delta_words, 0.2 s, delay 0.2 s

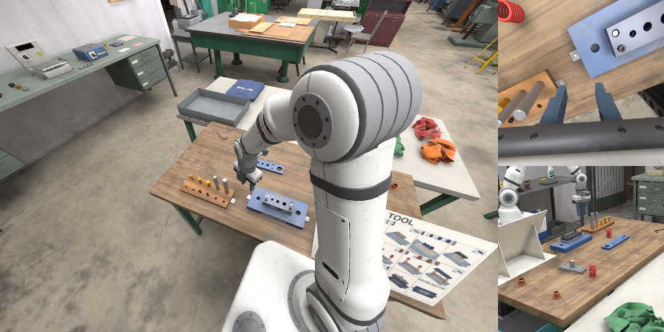R -5 607 377, 1 100 -1, 73 -1 -68, 37. Base. Camera 766, 0 78 62, 100 0 0

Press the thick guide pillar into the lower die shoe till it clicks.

R left 73 up 5 away 27 ccw 34 tipleft 1 B500500500
